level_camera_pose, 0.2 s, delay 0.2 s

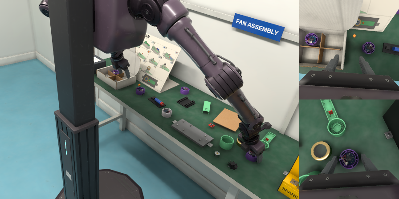R 543 807 880, 40 89 22, 49 0 -87, 72. L -83 722 1405, 29 91 29, 70 0 -71, 61. Base. Camera 829, 5 53 84, 100 -9 0
R636702470540589522549500413072 L479680601529591529570500429061 B500500500

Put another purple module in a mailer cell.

L500687596528592527569500428061
